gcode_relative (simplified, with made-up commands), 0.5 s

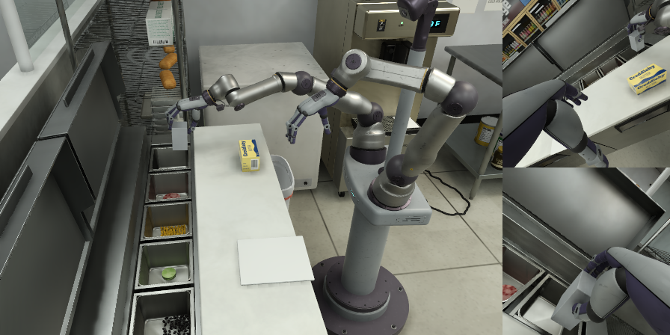R 823 -40 221, 39 7 -92, 91 12 39, 59, tips 16 16 137, 26 92 138, 5 91 138, -15 92 134. L 376 273 370, 0 0 -100, -98 -21 0, 106, tips 17 12 136, 28 -115 137, 6 -116 138, -18 -116 134. Camera 593 1391 1008, -3 -82 -56, -100 3 0

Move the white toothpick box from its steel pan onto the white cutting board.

T1 G91 G1 X-80.5 Y-52.9 Z15.1 A-1.1 B3.7 C-0.9 S44.6
